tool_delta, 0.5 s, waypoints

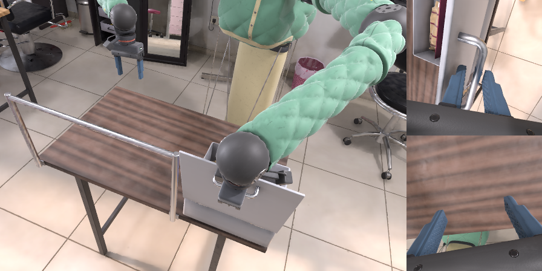R -220 640 982, 6 99 -14, -93 11 34, 80. L 128 551 399, 13 93 35, -33 38 -87, 24. Camera 1653, 7 69 72, 100 -10 0

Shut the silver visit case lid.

R500500500 L500500501499500500491
